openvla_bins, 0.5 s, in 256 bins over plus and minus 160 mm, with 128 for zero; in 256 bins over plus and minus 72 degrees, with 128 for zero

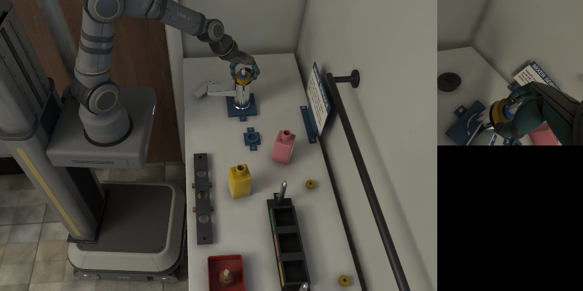R 79 -224 1251, -1 59 81, 100 -2 3, 41, tips 12 12 104, 19 66 106, 3 66 106. Base. Camera 1007, 0 -60 -80

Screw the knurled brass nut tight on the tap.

128 128 127 128 184 202 83 128 128 128 128 128 128 128 128 128 128 128 128
